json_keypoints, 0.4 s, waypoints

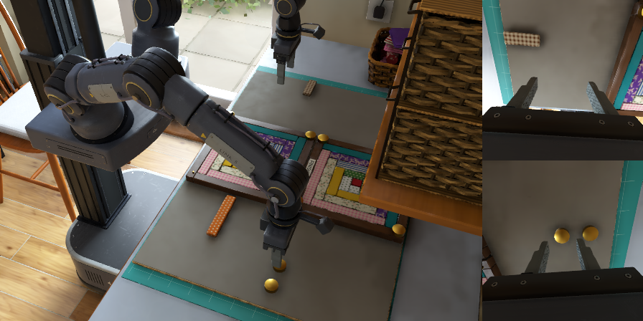R 626 -333 811, 0 0 -100, 0 -100 0, 44. L 447 241 867, 0 0 -100, 0 -100 0, 79. Camera 785 -948 1716, -27 66 -70, 93 37 -1
{"right": {"points": [625.7, -333.8, 931.5, 625.7, -301.4, 811.6, 625.4, -365.5, 811.4]}, "left": {"points": [447.1, 240.6, 987.4, 447.0, 191.0, 867.4, 447.5, 290.4, 867.5]}}

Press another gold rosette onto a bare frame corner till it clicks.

{"right": {"points": [624.7, -332.8, 888.3, 624.7, -300.5, 768.4, 624.4, -364.6, 768.3]}, "left": {"points": [447.0, 240.8, 987.4, 447.1, 191.1, 867.4, 447.5, 290.6, 867.4]}}
